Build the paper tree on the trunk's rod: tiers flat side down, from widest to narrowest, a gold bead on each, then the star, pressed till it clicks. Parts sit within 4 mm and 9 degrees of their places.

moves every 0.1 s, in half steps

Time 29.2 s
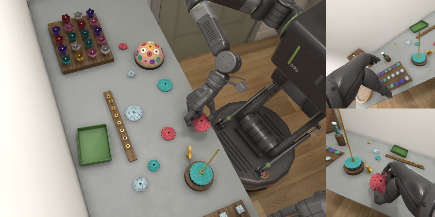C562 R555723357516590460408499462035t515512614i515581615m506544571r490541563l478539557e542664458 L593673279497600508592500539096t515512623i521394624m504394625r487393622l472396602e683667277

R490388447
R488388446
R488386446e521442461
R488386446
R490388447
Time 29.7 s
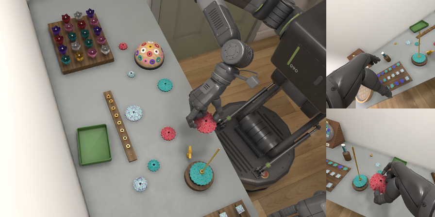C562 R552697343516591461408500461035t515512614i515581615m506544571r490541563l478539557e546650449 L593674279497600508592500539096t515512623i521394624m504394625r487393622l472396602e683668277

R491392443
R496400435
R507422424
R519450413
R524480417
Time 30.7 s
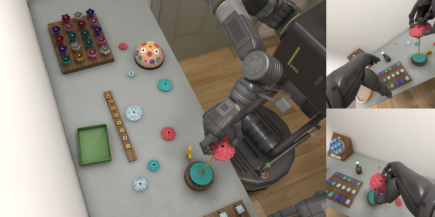C562 R555676316516591461408499461035t515512614i515581615m506544571r490541563l478539557e556641423 L593673279497600508592500539096t515512623i521394624m504394625r487393622l472396602e683668277

hold
hold
R500506504
R500514504
R500520506
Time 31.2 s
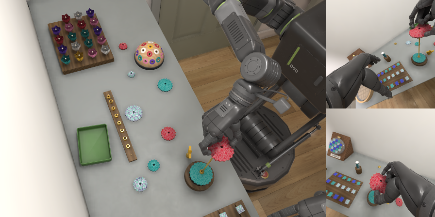C562 R555678316516590460408499462035t515512614i515581615m506544571r490541563l478539557e555641423 L593673279497600508592500539096t515512623i521394624m504394625r487393622l472396602e683668277

R500526504
R500542504
R501560503
R501580503
R499594502
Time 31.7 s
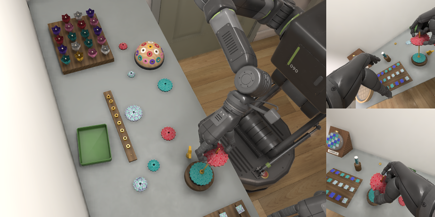C562 R555692316516591461408499461035t515512614i515581615m506544571r490541563l478539557e553646423 L593673279497600508592500539096t515512623i521394624m504394625r487393622l472396602e683668277

R499606504
R500610504
R500612504
R501610503e490548479
R501598503e491546484
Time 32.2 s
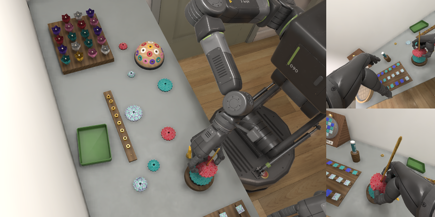C562 R555719316516591461408500461035t515512614i515581615m506544571r490541563l478539557e548658420 L593673279497600508592500539096t515512623i521394624m504394625r487393622l472396602e683668277

R501578503
R501556503
R501534503
R501516503
hold
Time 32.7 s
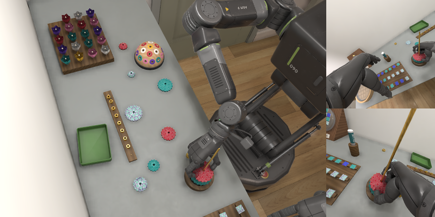C562 R555730316516590460408499461035t515512614i515581615m506544571r490541563l478539557e547665418 L593673279497600508592500539096t515512623i521394624m504394625r487393622l472396602e683668277

hold
hold
R501494503i500500501
R500490504t500498503i500503503m500500501r500500501l501500501
R500484504t500495506i500506506m500500503r500500502l501500502
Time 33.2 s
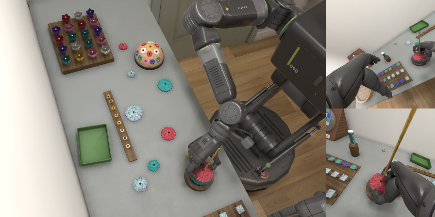C562 R555729316516590460408499461037t515511615i515583617m506543571r490541563l479539557e547665418 L593673279497600508592500539096t515512623i521394624m504394625r487393622l472396602e683668277

R499482504t500494506
R499478502m500500503r500500502l500500502
R499476502i500501501m500500501
R501476503
R501482503r500499501
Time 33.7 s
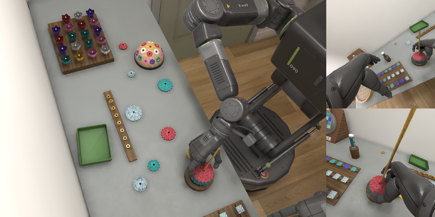C562 R555725317516590460408499462045t515506621i515588621m506543574r490541565l478539559e548663419 L593673279497600508592500539096t515512623i521394624m504394625r487393622l472396602e683668277

hold
hold
hold
hold
R493490519t500504495i500494492
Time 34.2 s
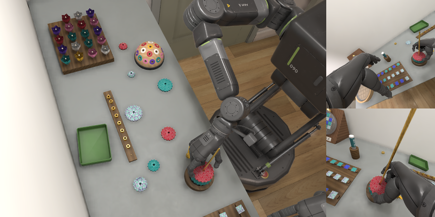C562 R555724317516590461408499461044t515506620i515587621m506543574r490540566l478539559e548662419 L593673279497600508592500539096t515512623i521394624m504394625r487393622l472396602e683668277

R486484539t501512486i501489486
R470474564500500500500t501512487i501489488
R457474578502498501500t501510491i502490494
R434482576507492505500t501508497i501491499e485484582
R416496565514482509500t501510499i501494500
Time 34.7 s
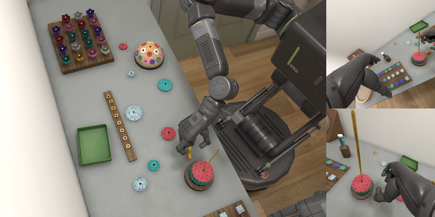C562 R545720332515592463409499458020t517522607i517570608m506543574r490540566l478539559e544659434 L593673279497600508592500539096t515512623i521394624m504394625r487393622l472396602e683668277

R402510547517476513500i501495500
R398520533520472514500t499499500i500498499
R396526528522470515500t500500498i501493497m500500498r500501498l501500498
R395524525522470515500t500499500i500498500m500500501r500501500l501500500
R394528527519474513500t501503500m500500501
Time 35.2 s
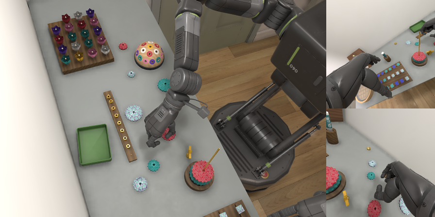C562 R519726340511598483421498438013t517526606i518564607m506543574r490541565l479539559e542661441 L593673279497600508592500539096t515512623i521394624m504394625r487393622l472396602e683668277

R393532525515478512500t500501500i500499500m500500501r500500501l500500501
R401542521t500507498i501492497m500500497r500500498l500500499
R414550513t500501500i500499500m500501500r500499500l500500501
R440548508t501505499i501497499m500500499r500500498l500500499
R461540503t500498501i499505502m500500502r500500501l500500501
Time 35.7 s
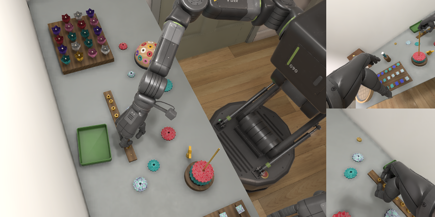C562 R499737343509599489426499432006t518531605i518562606m506544573r490540565l479539559e540672438 L593673279497600508592500539096t515512623i521394624m504394625r487393622l472396602e683668277

R483520500
R494506500499500502500
hold
R501498503
hold
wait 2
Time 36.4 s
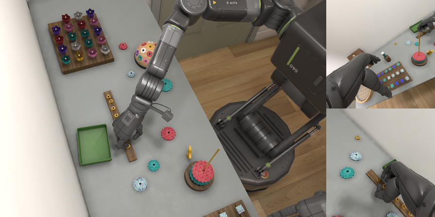C562 R497739343508599489426498432010t517529606i517565608m506543574r490540566l479539560e540674437 L593673279497600508592500539096t515512623i521394624m504394625r487393622l472396602e683668277

R494510493
R486522486
R488534487
R493534495
R499522502
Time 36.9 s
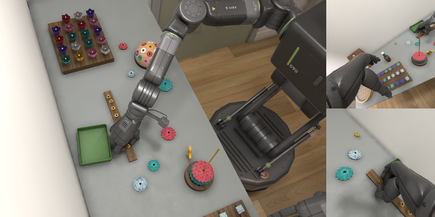C562 R495745341508599489426499432010t517529606i517565608m506543574r490540566l479539560e541678433 L593674279497600508592500539096t515512623i521394624m504394625r487393622l472396602e683668277

hold
hold
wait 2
Rt500505500i500495500
hold
Ri500495500
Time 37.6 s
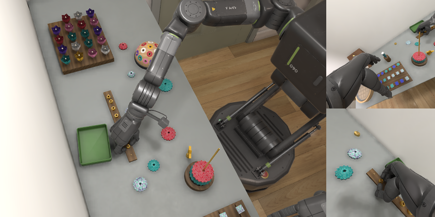C562 R495746341508599489426498432006t517532606i518562608m506543574r490540566l479539560e541679433 L593673279497600508592500539096t515512623i521394624m504394625r487393622l472396602e683668277

Ri500495500
Rt500497500i500499499
Rt500499499i500498498m500500498r500500498l500500498
Rm500500497r500500497
Rt500502499i500497499m500500497l501500497
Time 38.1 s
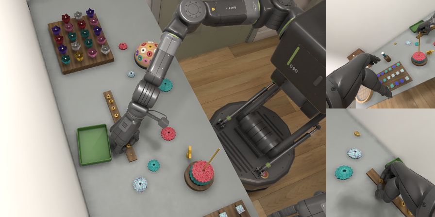C562 R495746341508599489426498432005t517531606i518560607m506543573r490540564l478539558e541679433 L593673279497600508592500539096t515512623i521394624m504394625r487393622l472396602e683668277

R501486503m500500497r500500497
R504468501i500498500m500500497r500501498l501501498
R509440499r500501498e503464503
R521418495l500501499
R536402488
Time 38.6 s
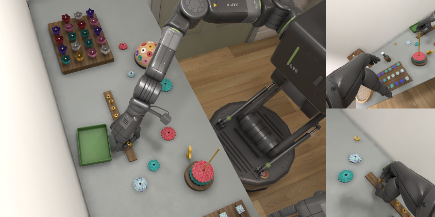C562 R496737341508599489426498432004t517532605i518559608m506543569r490541561l479540556e541673434 L593673279497600508592500539096t515512623i521394624m504394625r487393622l472396602e683668277

R557402478
R570402472
R576406473
R575408474
R574408474
